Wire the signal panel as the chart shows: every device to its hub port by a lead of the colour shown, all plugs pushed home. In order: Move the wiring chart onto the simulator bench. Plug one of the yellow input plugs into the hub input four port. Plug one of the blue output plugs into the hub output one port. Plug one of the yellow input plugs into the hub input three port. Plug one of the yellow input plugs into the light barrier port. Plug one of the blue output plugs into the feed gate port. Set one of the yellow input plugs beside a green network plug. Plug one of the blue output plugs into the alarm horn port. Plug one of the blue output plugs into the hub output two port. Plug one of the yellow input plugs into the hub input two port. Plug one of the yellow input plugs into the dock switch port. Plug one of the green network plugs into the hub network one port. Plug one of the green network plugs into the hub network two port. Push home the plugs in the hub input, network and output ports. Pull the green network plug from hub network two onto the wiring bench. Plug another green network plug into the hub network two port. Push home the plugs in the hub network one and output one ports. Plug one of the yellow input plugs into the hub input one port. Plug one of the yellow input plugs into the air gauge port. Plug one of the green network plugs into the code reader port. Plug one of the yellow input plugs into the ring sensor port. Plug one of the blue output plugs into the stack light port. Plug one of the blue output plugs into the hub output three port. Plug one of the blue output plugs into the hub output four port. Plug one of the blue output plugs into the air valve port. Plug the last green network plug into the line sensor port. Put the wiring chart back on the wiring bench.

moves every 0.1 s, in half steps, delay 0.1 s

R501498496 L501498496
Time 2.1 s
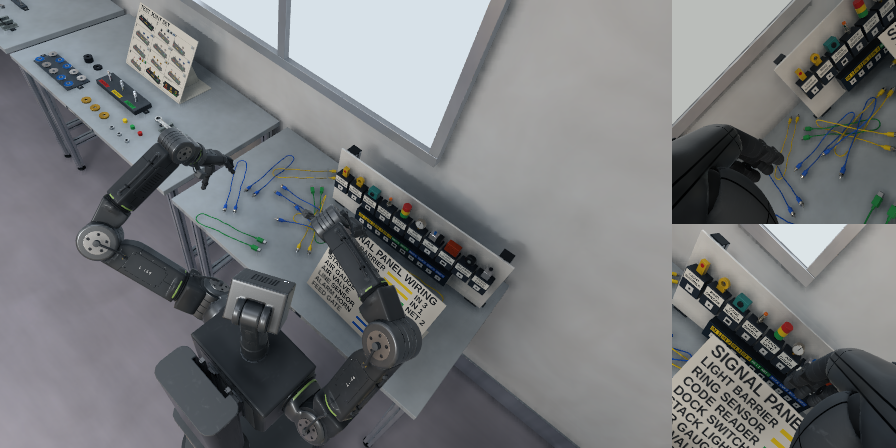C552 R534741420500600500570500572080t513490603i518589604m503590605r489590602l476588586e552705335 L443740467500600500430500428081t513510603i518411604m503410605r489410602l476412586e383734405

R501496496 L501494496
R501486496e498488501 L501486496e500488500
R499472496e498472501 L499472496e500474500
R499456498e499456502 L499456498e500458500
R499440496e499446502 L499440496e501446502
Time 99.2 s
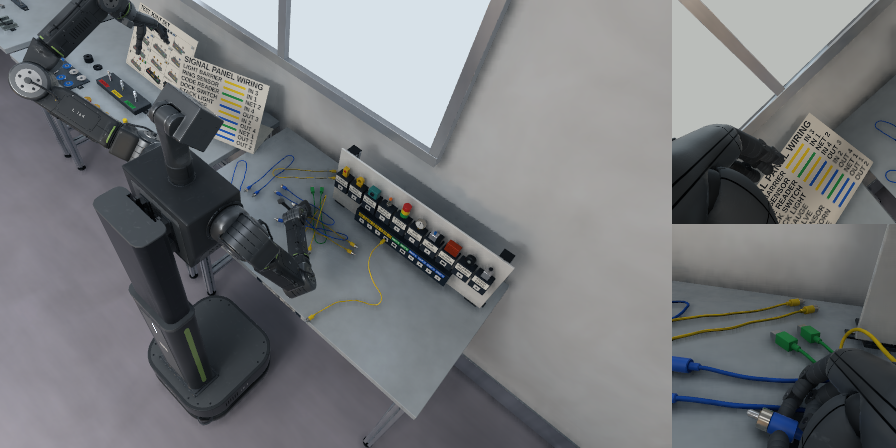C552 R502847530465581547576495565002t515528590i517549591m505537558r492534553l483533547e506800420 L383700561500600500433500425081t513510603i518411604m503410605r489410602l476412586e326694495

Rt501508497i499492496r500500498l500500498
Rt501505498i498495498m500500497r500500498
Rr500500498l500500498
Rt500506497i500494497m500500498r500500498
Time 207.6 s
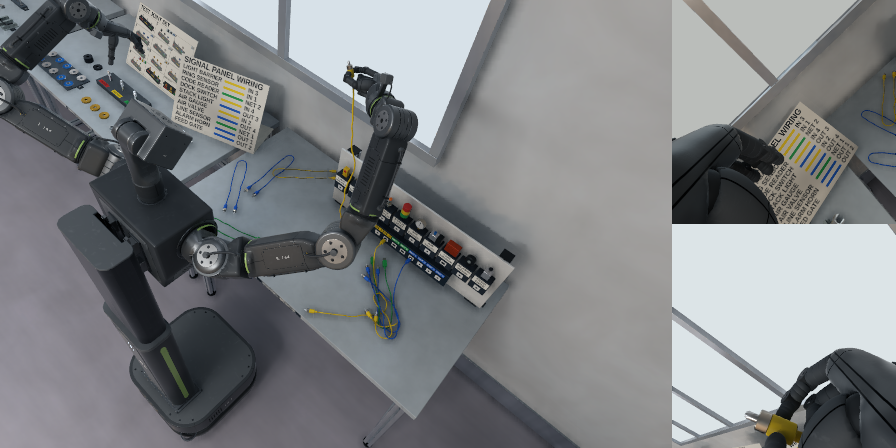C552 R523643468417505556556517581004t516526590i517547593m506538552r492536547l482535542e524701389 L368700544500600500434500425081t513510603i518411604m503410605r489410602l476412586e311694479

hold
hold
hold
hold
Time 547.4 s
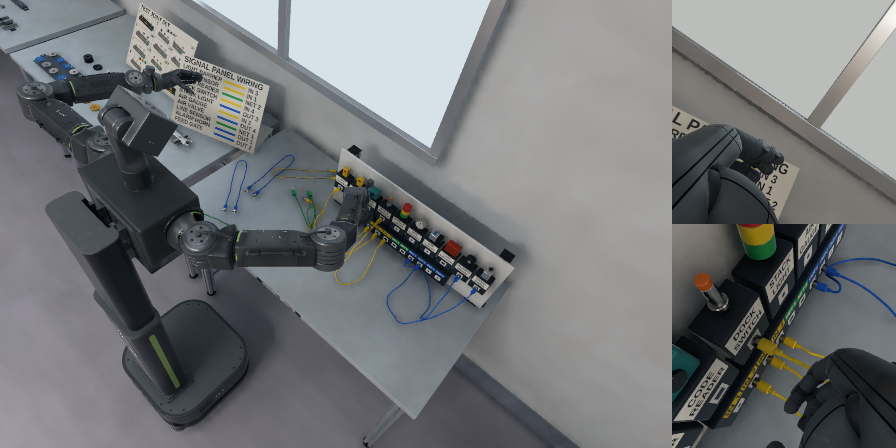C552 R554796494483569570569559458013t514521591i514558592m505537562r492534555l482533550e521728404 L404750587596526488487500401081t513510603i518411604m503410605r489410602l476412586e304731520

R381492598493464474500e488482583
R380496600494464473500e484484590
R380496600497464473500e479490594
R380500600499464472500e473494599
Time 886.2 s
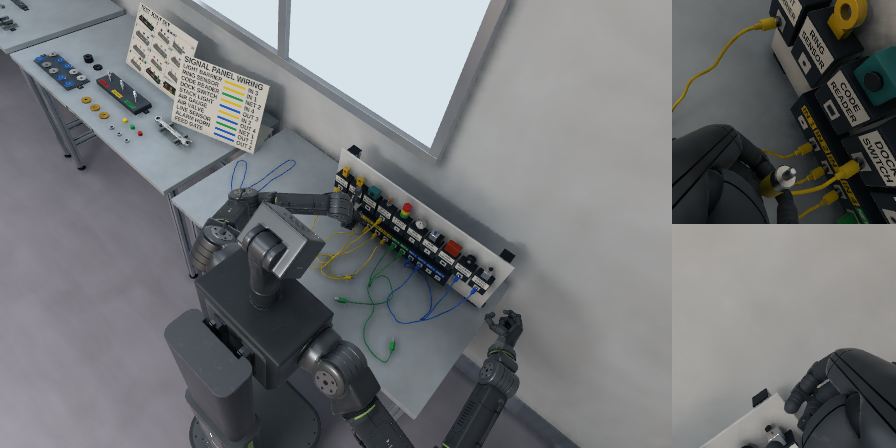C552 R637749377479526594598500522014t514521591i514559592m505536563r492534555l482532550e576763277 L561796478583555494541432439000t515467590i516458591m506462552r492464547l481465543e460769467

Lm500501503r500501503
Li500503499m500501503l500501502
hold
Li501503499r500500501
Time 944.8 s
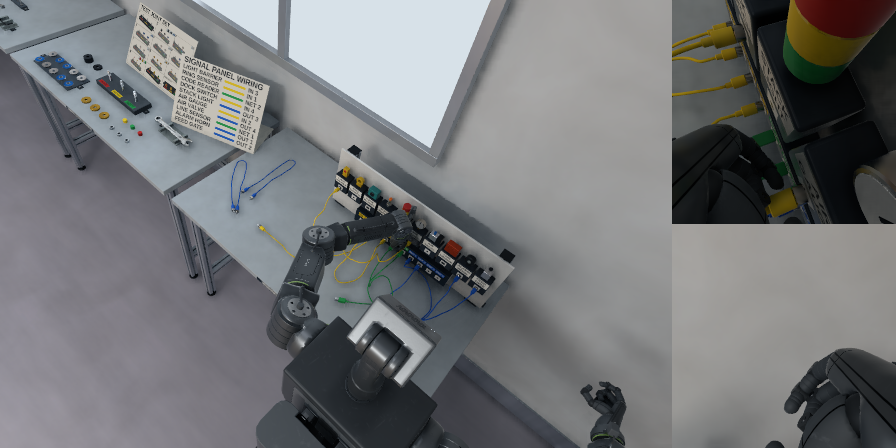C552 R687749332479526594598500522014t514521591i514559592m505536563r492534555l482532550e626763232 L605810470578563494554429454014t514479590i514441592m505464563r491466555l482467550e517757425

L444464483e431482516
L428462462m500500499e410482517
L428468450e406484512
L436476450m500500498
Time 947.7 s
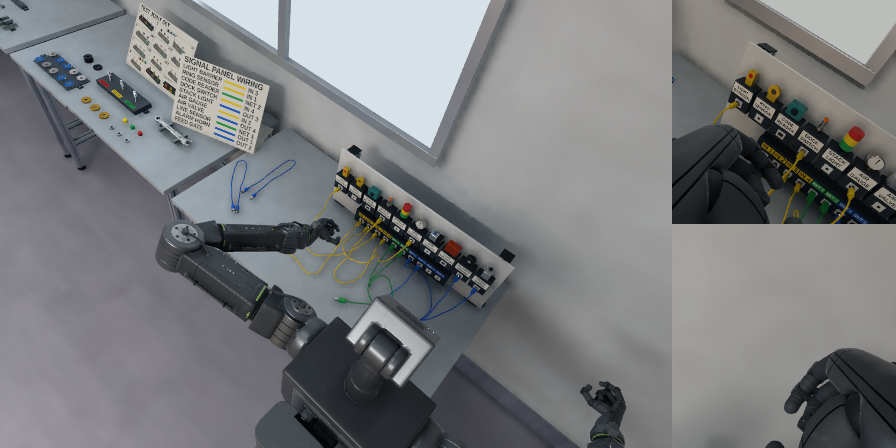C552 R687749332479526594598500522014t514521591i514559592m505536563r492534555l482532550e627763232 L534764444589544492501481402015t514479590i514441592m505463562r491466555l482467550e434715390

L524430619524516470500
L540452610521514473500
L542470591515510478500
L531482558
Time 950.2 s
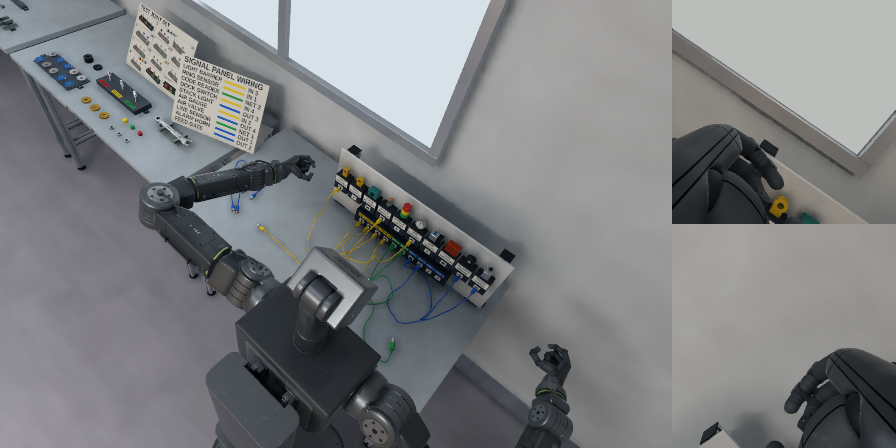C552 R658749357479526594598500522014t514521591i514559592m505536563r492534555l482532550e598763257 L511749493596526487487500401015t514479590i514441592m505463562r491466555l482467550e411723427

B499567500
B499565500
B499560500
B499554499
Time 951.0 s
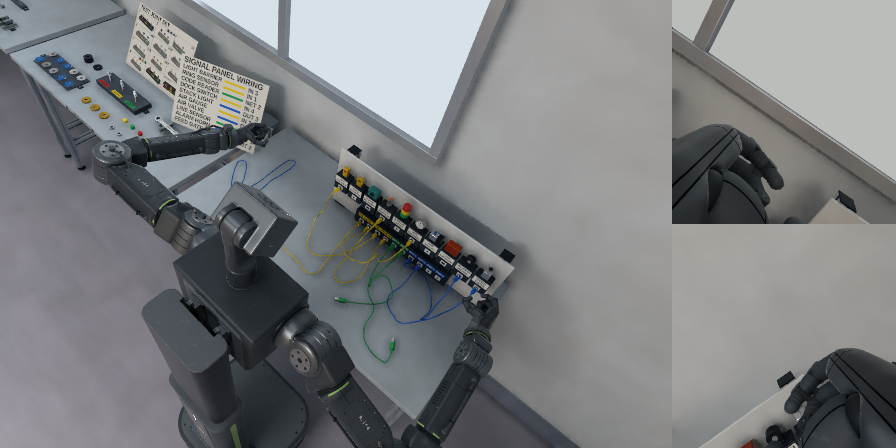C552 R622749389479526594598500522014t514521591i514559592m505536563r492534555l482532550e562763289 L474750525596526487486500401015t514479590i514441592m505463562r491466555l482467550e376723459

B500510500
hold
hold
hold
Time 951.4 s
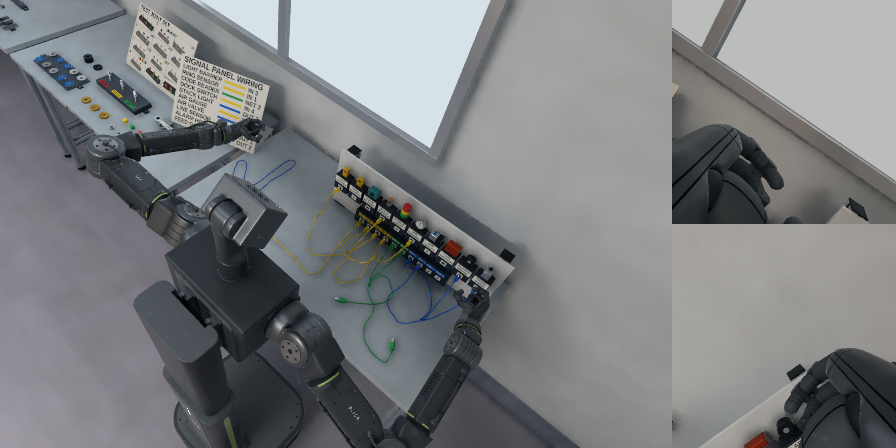C552 R618749393479526594598500522014t514521591i514559592m505536563r492534555l482532550e558763293 L471750528596526487486500401015t514479590i514441592m505463562r491466555l482467550e372723462

hold
hold
hold
hold
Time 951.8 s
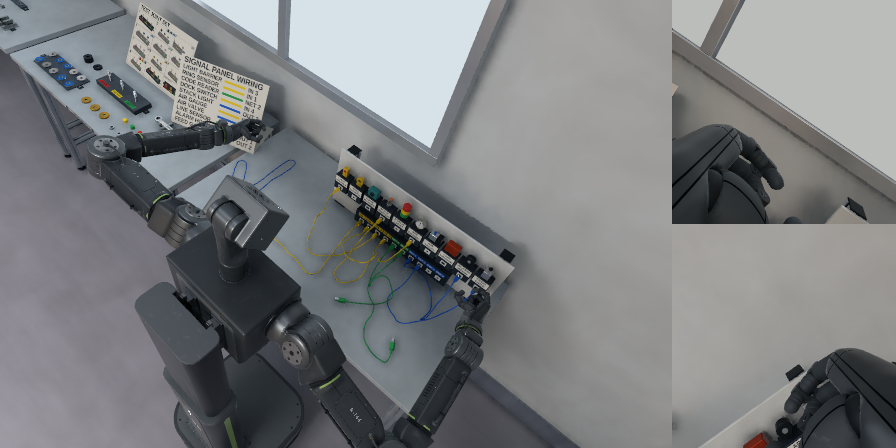C552 R618749392479526594598500522014t514521591i514559592m505536563r492534555l482532550e558763292 L471749528596526487487500401015t514479590i514441592m505463562r491466555l482467550e372723462

hold
R483540491493506498500
R464580484483512496500
R449614479475518496500
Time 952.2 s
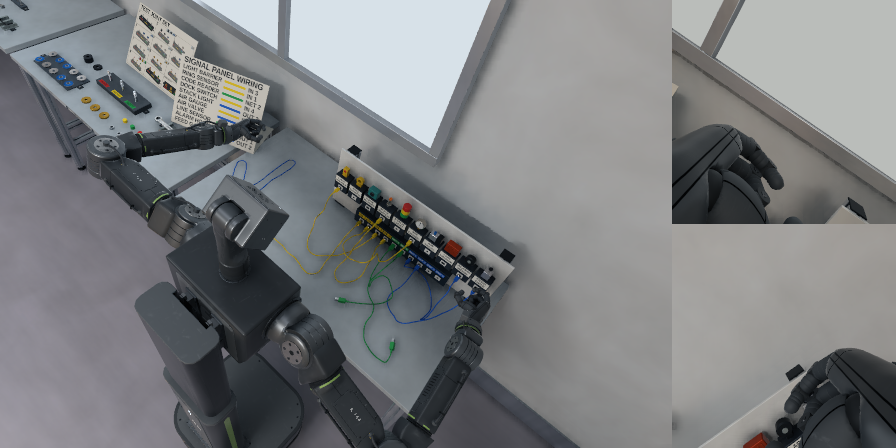C552 R618750392480527594598500521014t514521591i514559592m505536563r492534555l482532550e557763292 L471749528596526487487500401015t514479590i514441592m505463562r491466555l482467550e372723462

R443626476472520496500
R440630476470520497500
R442632477470520497500
R442634477470520497500
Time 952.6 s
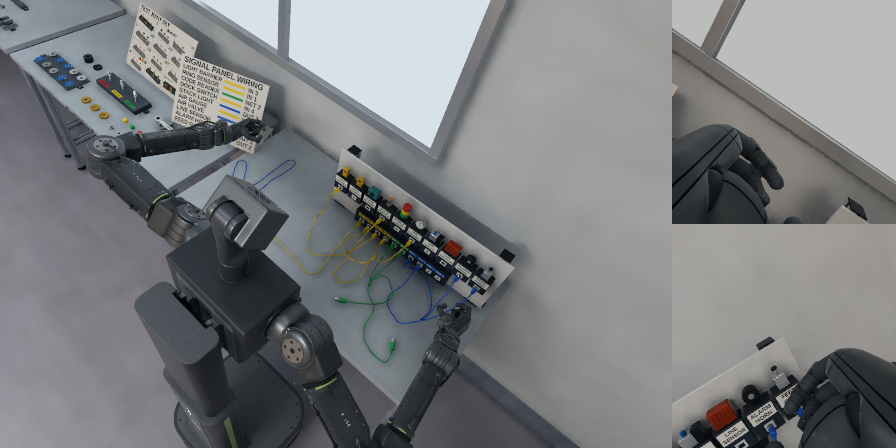C552 R611769389489539591599500512014t514521591i514559592m505536563r492534555l482532550e547771289 L471749528596526487487500401015t514479590i514441592m505463562r491466555l482467550e372723462

R442634477469520498500
R442634477469520498500
R442634477470520500500
R442636477469520501500e402558526
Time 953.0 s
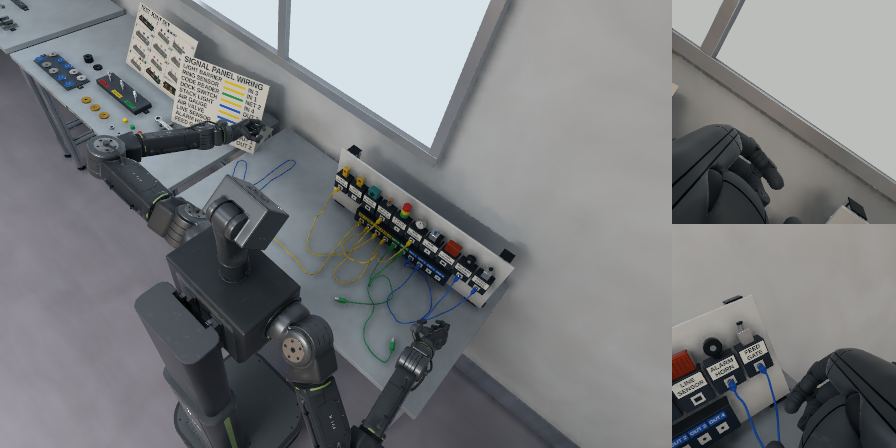C552 R603790386499553585600500501014t514521591i514559592m505536563r492534555l482532550e533782291 L471750528596526487487500401015t514479590i514441592m505463562r491466555l482467550e372723462

R442636477469520501500e401552531
R442636477469520504500
R443636479469520504500
R450638481469522504500
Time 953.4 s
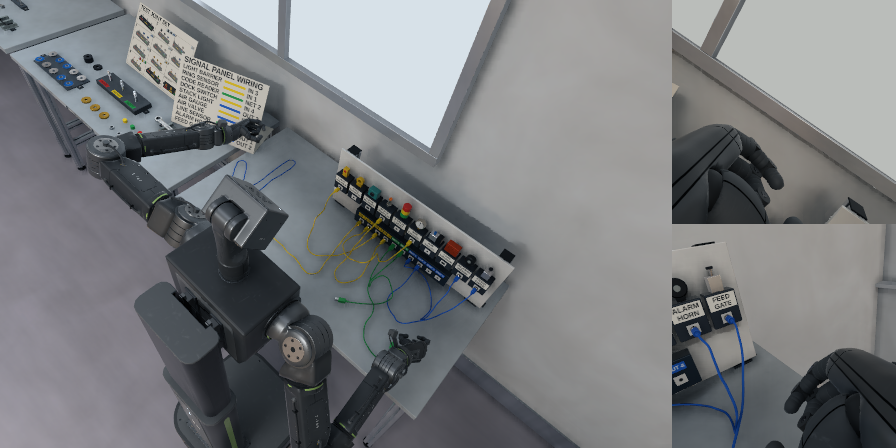C552 R594811382507566575600500490014t514521591i514559592m505536563r492534555l482532550e518791295 L471750528596526487487500401015t514479590i514441592m505463562r491466555l482467550e372723462

R458638487470520506500
R472622493474518504500
R485600498480514505500e462528553
R493566498
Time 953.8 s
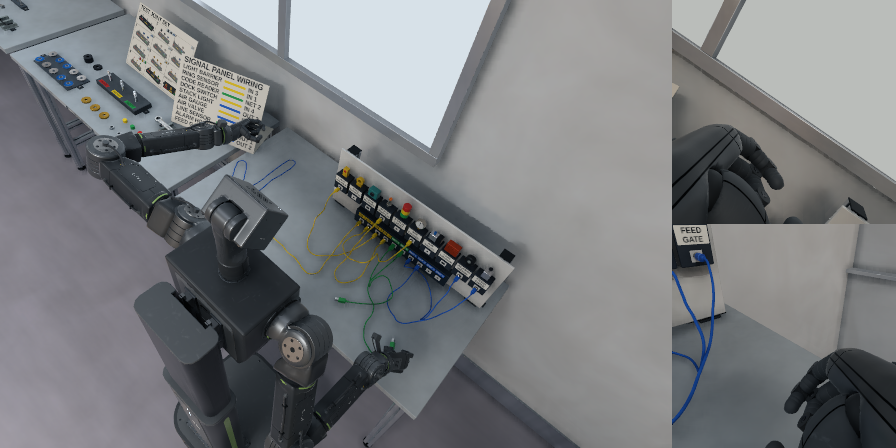C552 R588832379513577563598500480014t514521591i514559592m505536563r492534555l482532550e504797304 L470750528596526487487500401015t514479590i514441592m505463562r491466555l482467550e372723462

R497536497491506502500
R499514499496502501500
hold
hold
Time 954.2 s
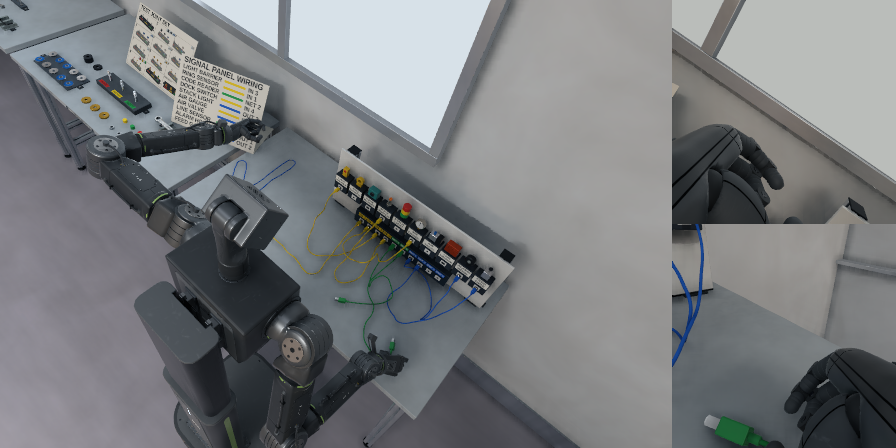C552 R587840379514581557597500476014t514521591i514559592m505536563r492534555l482532550e502800309 L471750528596526487487500401015t514479590i514441592m505463562r491466555l482467550e372723462

hold
hold
hold
R502500496
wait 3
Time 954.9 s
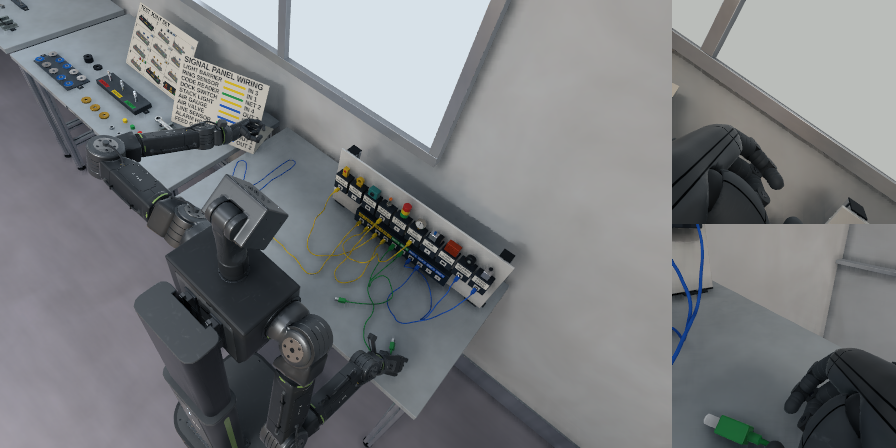C552 R587840379514581557597500476014t514521591i514559592m505536563r492534555l482532550e502800309 L471750528596526487487500401015t514479590i514441592m505463562r491466555l482467550e372723462

R508504517499494490500
R511508536497490481500e512512519
R513516547495486477500e519514521
R512520543497488479500e517512522
R508526530497490484500
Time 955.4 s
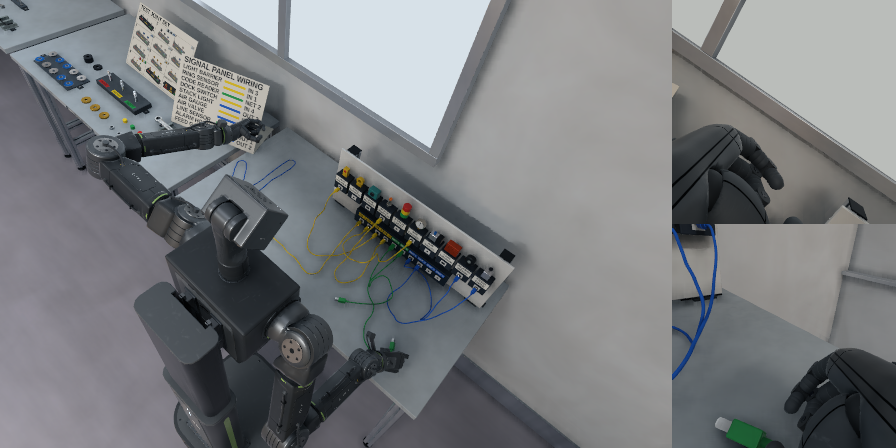C552 R588841383518581557598493480014t514521591i514559592m505536563r492534555l482532550e503801311 L471750528596526487487500401015t514479590i514441592m505463562r491466555l482467550e372723462

R505528520
R501528510
R501522507e507504507
R501514501e508502500
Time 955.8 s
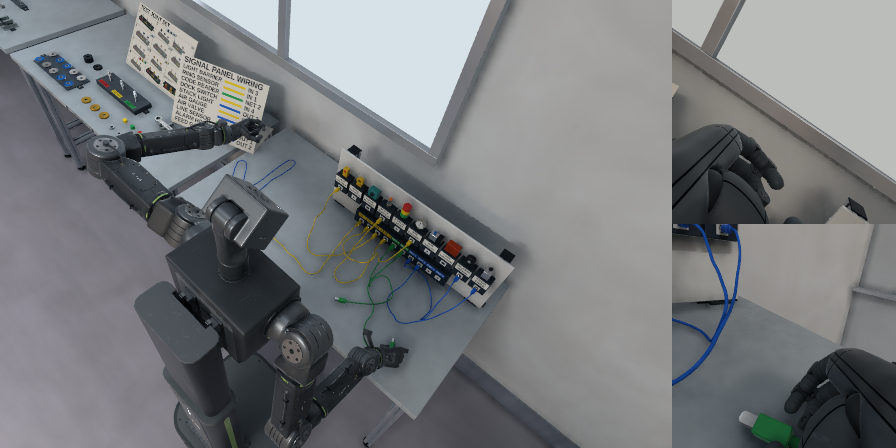C552 R589845387521580556598486484014t514521591i514559592m505536563r492534555l482532550e505802314 L471750528596526487487500401015t514479590i514441592m505463562r491466555l482467550e372723462

Re509500498
hold
Rt499502500i500497500
Rt500504500i501495500
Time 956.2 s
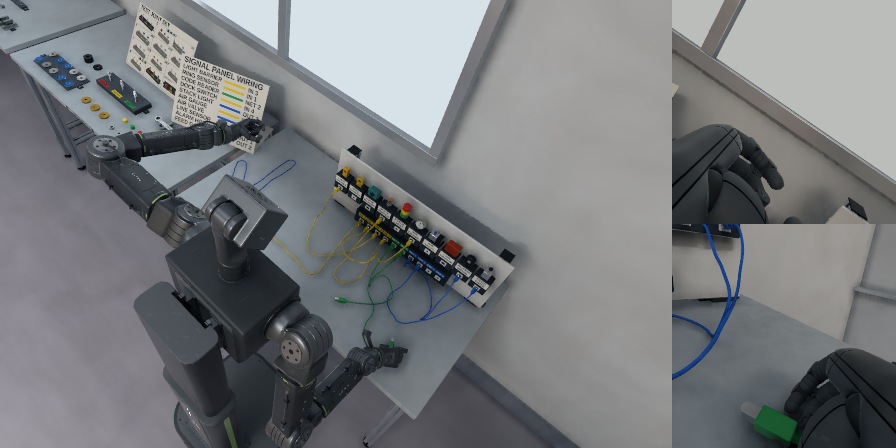C552 R589847388521580556598486484013t515521590i514559592m505536563r492534555l482532550e506802314 L470750528596526487487500401015t514479590i514441592m505463562r491466555l482467550e372723462

Rt499504500
Ri500495500
Rt499502500i500495500
Rt499502500i501495500
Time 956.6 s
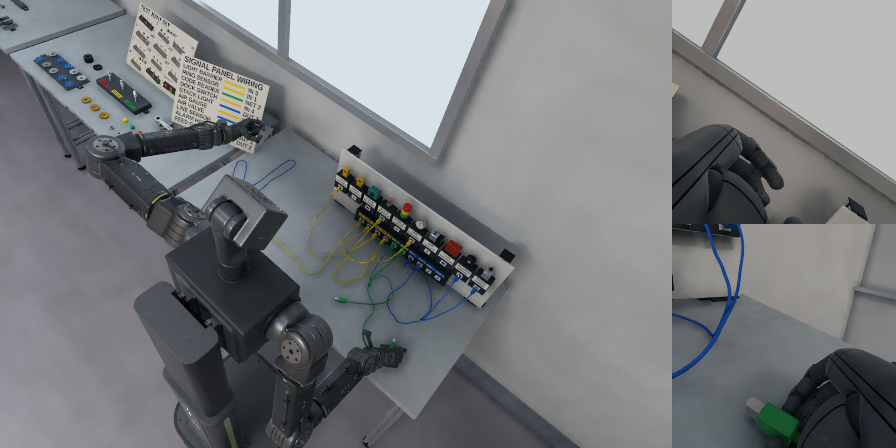C552 R589847388521580556598486484008t516524590i515553592m505536563r492534555l482532550e506802314 L470750528596526487487500401015t514479590i514441592m505463562r491466555l482467550e372723462

Rt499503500i501495500
Rt499500500i500498499
Rt500504498i501495497m500500498r500500499l500501499
Rt500508496i502492494m500500497r500500497l500500498
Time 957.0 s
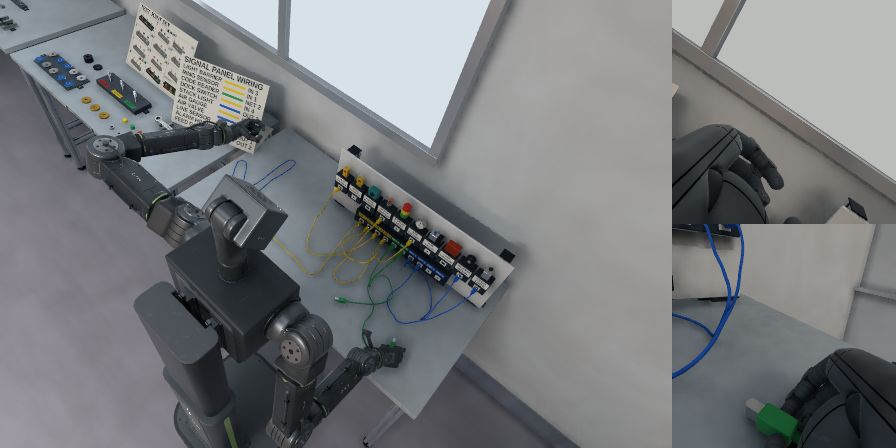C552 R589847388521580556598486484005t516525590i515550592m505536562r492534555l482532550e506802314 L470750528596526487487500401015t514479590i514441592m505463562r491466555l482467550e372723462

Rt500509496i502491495l501500498
Rt500505498i501495497m500500497l501500498
Rt500506498i500494497r500500498l501500498
Rt500505498i500495497m500500497r500500498l500500498
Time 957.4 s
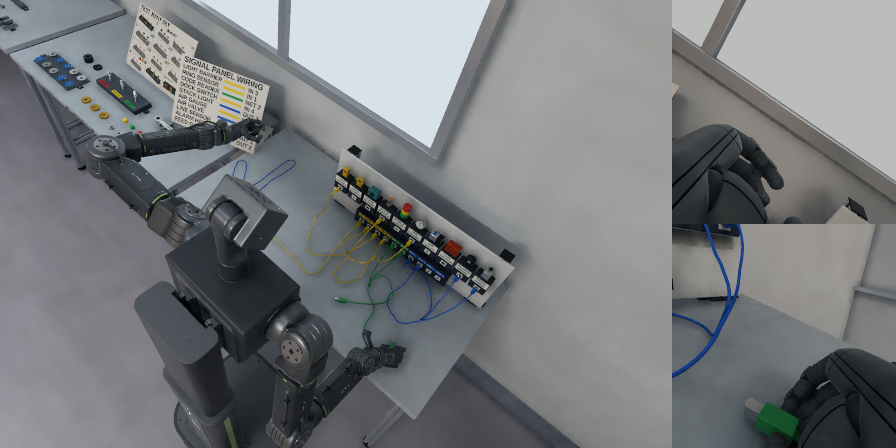C552 R589847388521580556598486484004t516526589i516549591m505537559r492534552l483533548e506802314 L471750528596526487487500401015t514479590i514441592m505463562r491466555l482467550e372723462

Rr500500498l500500498
Rt500503499i501496498m500500497r500500498l500500498
Rt500502499i501497498r500500498
Rt500502500m500500498r500501498l500501499
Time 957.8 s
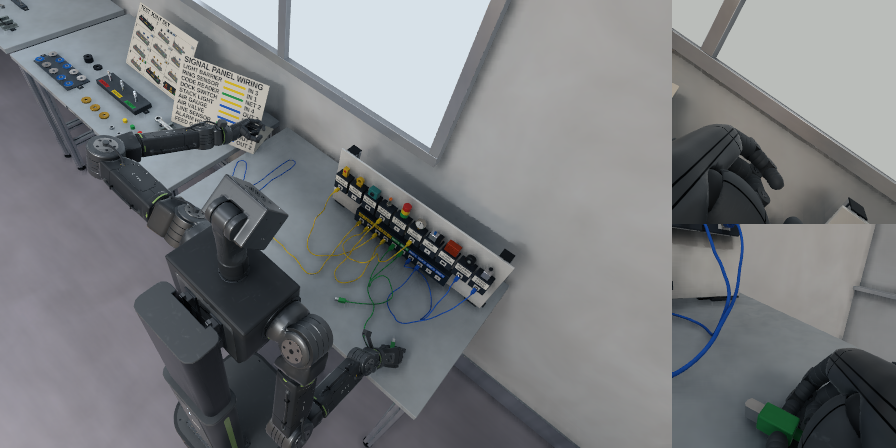C552 R589847388521580556598486484004t516526589i515549592m505537556r492534550l482533545e506802314 L471750528596526487487500401015t514479590i514441592m505463562r491466555l482467550e372723462

Rm500501498
Rt500504499i501495498l500501499
hold
R500498500
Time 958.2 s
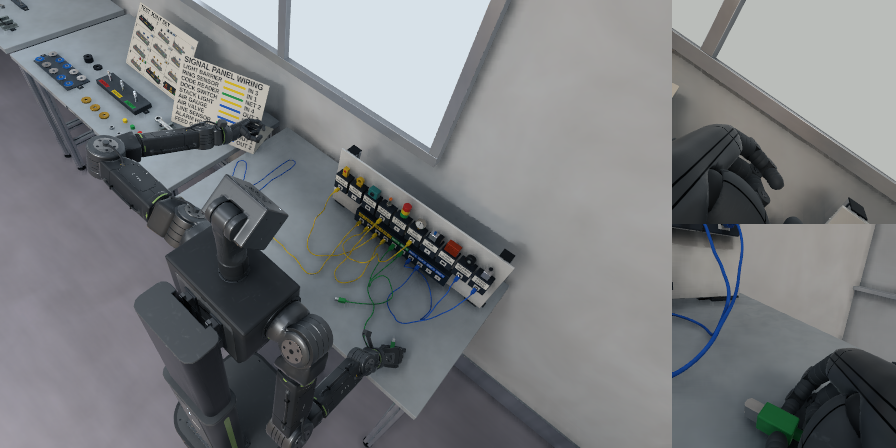C552 R589847388521580556598486484004t516526590i516550591m505538553r492535548l482534544e506802314 L471750528596526487487500401015t514479590i514441592m505463562r491466555l482467550e372723462

R499484501i500495498r500501499l500501500
R494464505
R478434520
R460412536503500503500e496498496
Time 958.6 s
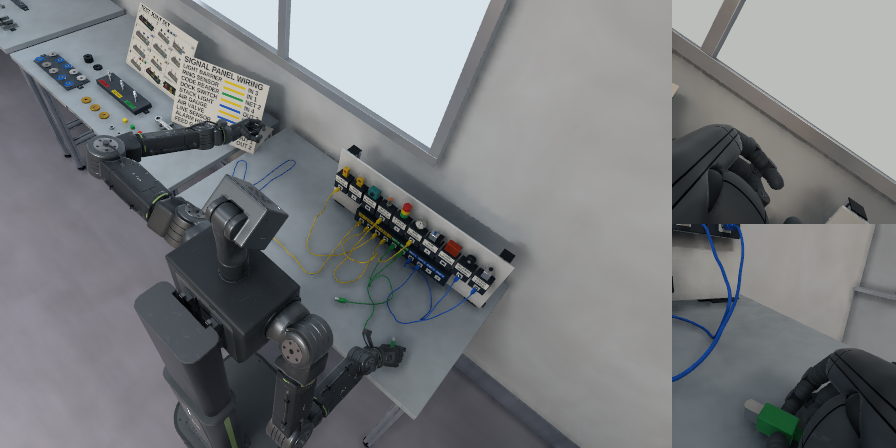C552 R589845388521580556598486484004t515526590i515549592m505538553r492535548l482535544e506802314 L471750528596526487487500401015t514479590i514441592m505463562r491466555l482467550e372723462

R447400551506500513500e509498498
R439398558513498526500t501505499i501494497e523502501
R437400562518494538500t501506498i502493496l500500499
R437404562521492543500t501507498i502492496
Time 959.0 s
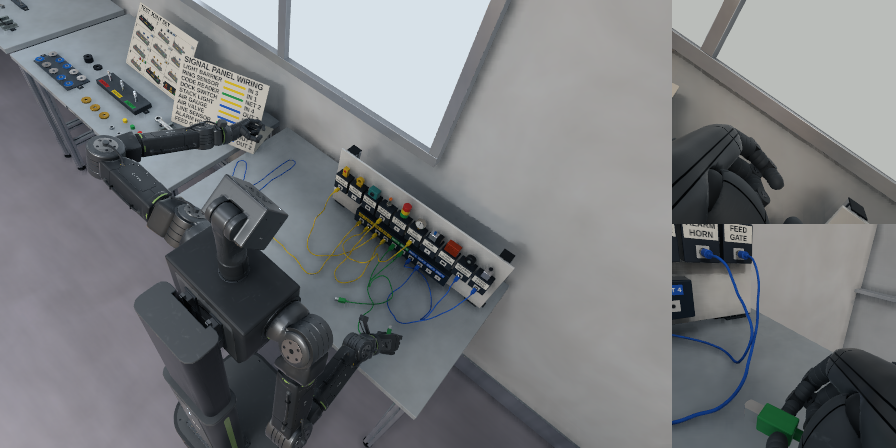C552 R582832395517580558598491483004t515526590i515549592m505538553r492535547l482535544e506802313 L470750528596526487487500401015t514479590i514441592m505463562r491466555l482467550e372723462

R436406563522490548500t501508497i502491495r499501499
R436408563522488548500t501509496i501490494
R440422559518490543500
R448434558517490539500e562508538
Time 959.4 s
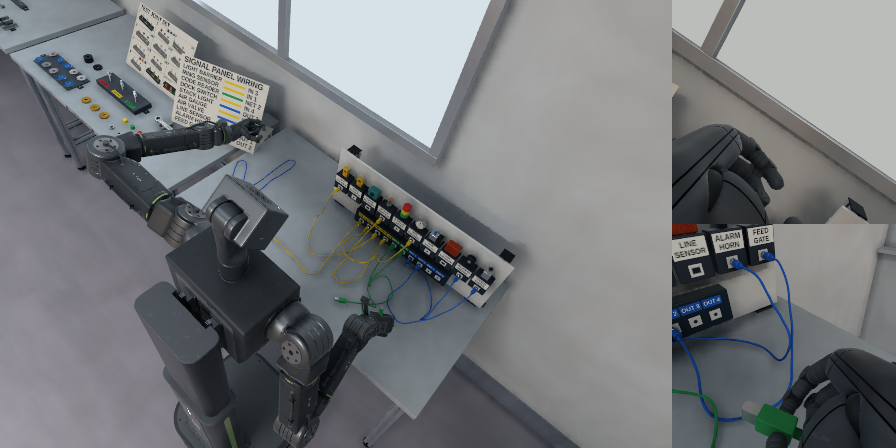C552 R572817405497575567598515487004t515527590i516549592m505538553r491536547l481535543e510804318 L471750528596526487487500401015t514479590i514441592m505463562r491466555l482467550e372723462

R453444559514492536500t501510496e649472489
R452452563511498536500e751416458
R450464561507504540500e797368471
R450478558502512544500e773350512
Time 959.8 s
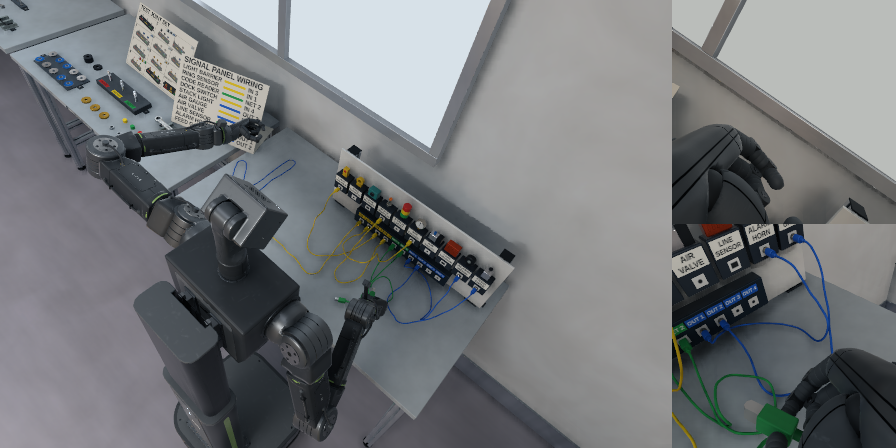C552 R564807416481566572594534493004t515526590i515549592m505538553r491536547l481535543e528803320 L470750528596526487487500401015t514479590i514441592m505463562r491466555l482467550e372723462

R453486559500518548500e708366554
R453488564502520550500e640400581
R448484571503520551500e588438591
R444482578505520550500e549470596
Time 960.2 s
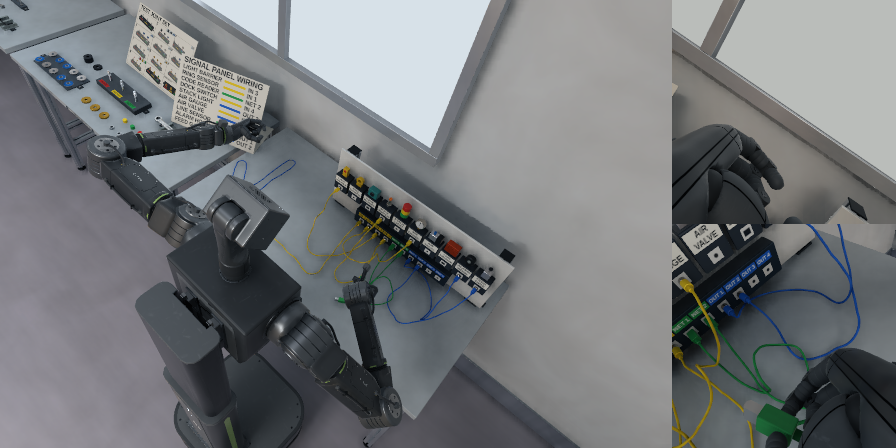C552 R555803427472559576583555488004t515527590i515549592m505538553r491536547l481535543e563784325 L471750528596526487487500401015t514479590i514441592m505463562r491466555l482467550e372723462

R442480582507520550500e521492597
R442480585512520549500e498512593
R441480586513520547500
R441482586516518548500
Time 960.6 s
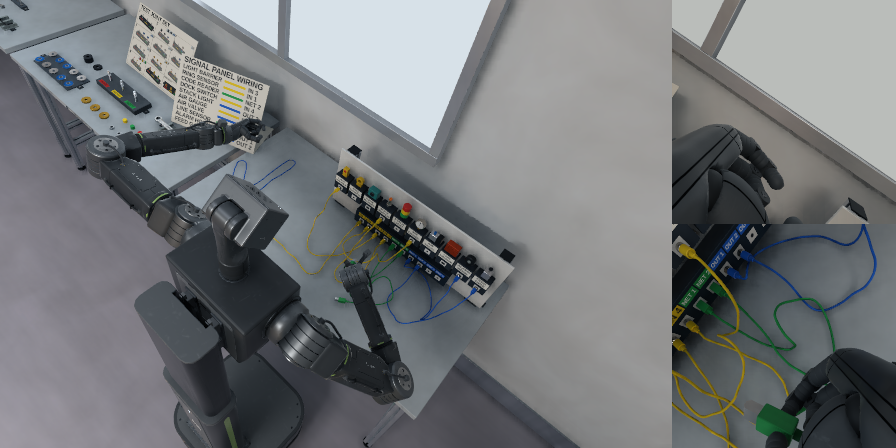C552 R546801439466548581564574482004t515527590i515549592m505538553r491536547l481535543e568781339 L471750528596526487487500401015t514479590i514441592m505463562r491466555l482467550e372723462

R442482585518518546500
R452488590519518545500
R468494599521518543500
R495506610523518541500
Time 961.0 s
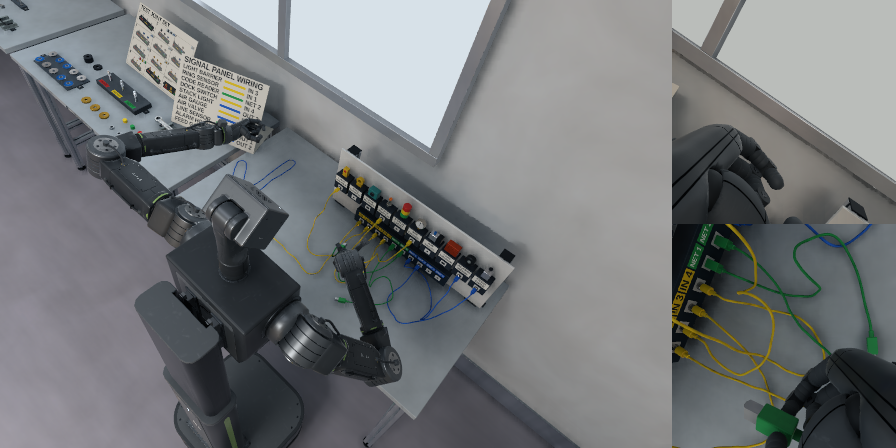C552 R538798453465533588543589484004t515526590i515549592m505538553r491536547l481535543e563787351 L471750528596526487487500401015t514479590i514441592m505463562r491466555l482467550e372723462

R520518620525514539500e460518563
R542526627527512535500e469506564
R555532629527510532500e474496570
R563534623527510530500e475490574
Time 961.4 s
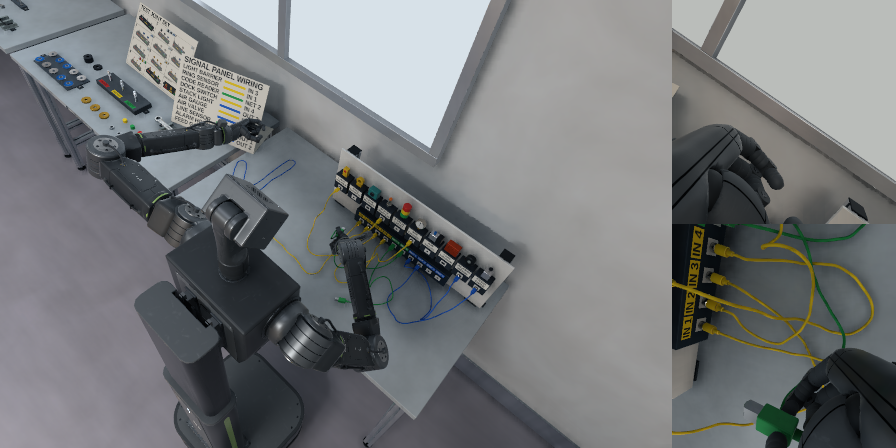C552 R538799471467515593522597492004t515526590i515549592m505538553r491536547l481535543e556791362 L471750528596526487487500401015t514479590i514441592m505463562r491466555l482467550e372723462

R567534615526510525500
R566534597520508519500
R560530575
R557526557
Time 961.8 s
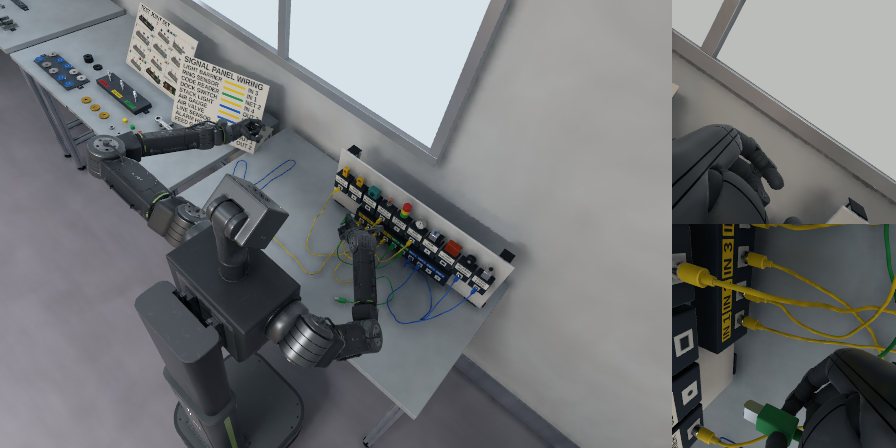C552 R547804490469498595507600505004t515527590i515549592m505538553r491536547l481535543e553789373 L471750528596526487487500401015t514479590i514441592m505463562r491466555l482467550e372723462

R554526545
R551522535
R544518528
R532514517
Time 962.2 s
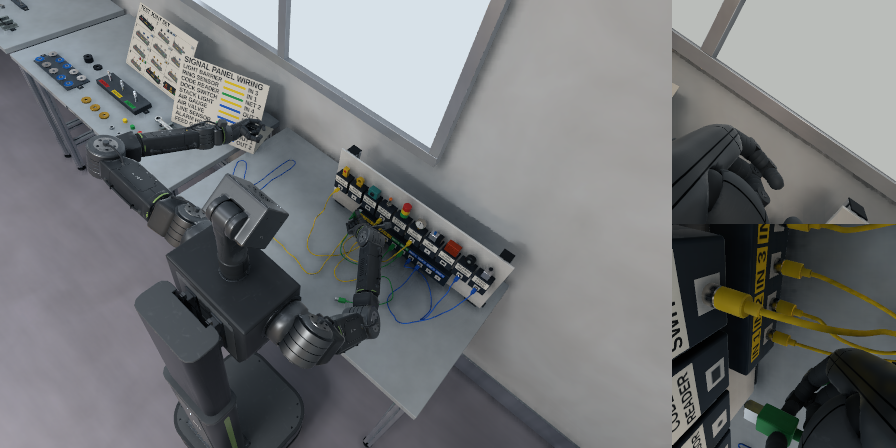C552 R555808499470494595505600508004t515527590i515549592m505538553r491536547l481535543e551785381 L471750528596526487487500401015t514479590i514441592m505463562r491466555l482467550e372723462

hold
hold
Rt500507497i502492496m500500499
Rt500505498i501494497
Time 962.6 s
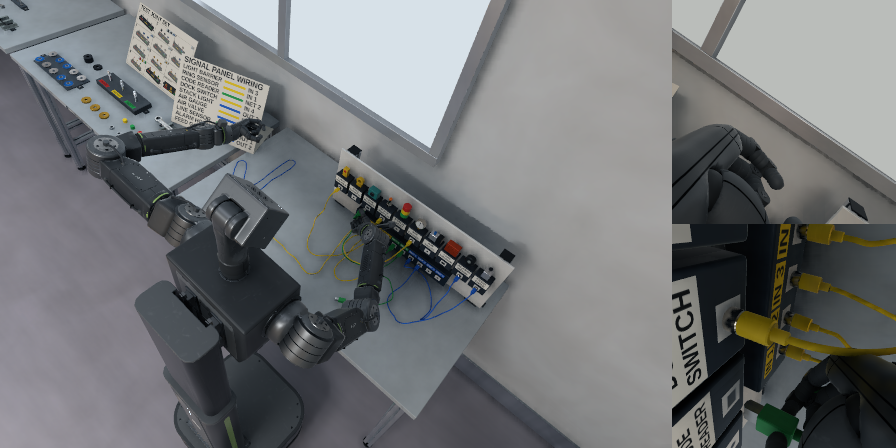C552 R559809501471494595505600507004t515526590i515549592m505538553r491536547l481535543e551783385 L471750528596526487487500401015t514479590i514441592m505463562r491466555l482467550e372723462

hold
Rm500500501r500500501
hold
hold
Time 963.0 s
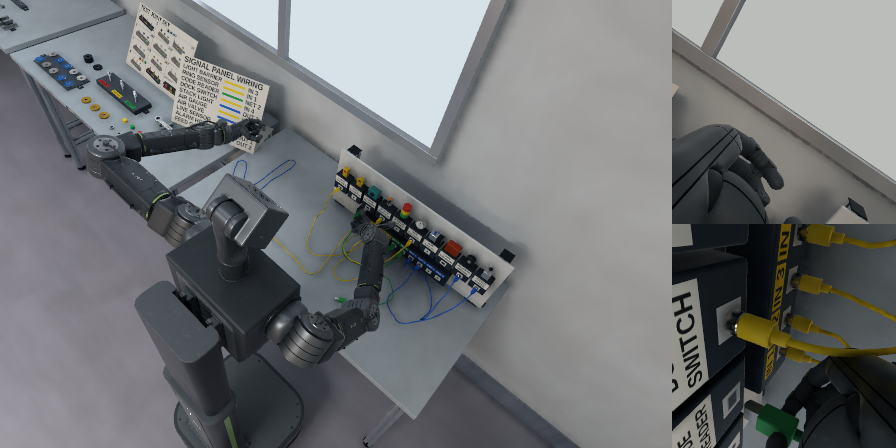C552 R559810501471495596505600507004t515526590i515549592m506538552r491536547l481535543e551783385 L471750528596526487487500401015t514479590i514441592m505463562r491466555l482467550e372723462

R503498500497498500500
R508496506490496501500
R511496509489494499500
R512496511
